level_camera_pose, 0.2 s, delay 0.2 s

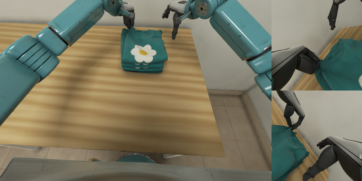R 151 334 533, -10 96 25, -27 -27 92, 96, tips 15 -11 123, 21 105 124, 4 105 125. L -30 358 561, 8 99 13, -33 15 -93, 0, tips 13 -49 120, 23 -55 125, 6 -53 124. Base. Camera 1267, 0 86 51, 100 0 0
R538583383490596525473473592096t500500500i500500500m500500500 L493590390508599513467515407000t500500500i500500500m500500500 B500500500

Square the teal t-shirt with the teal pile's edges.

R537583381490596525473473593092t500504502i500498501 Lt507473484i496527486m499510494
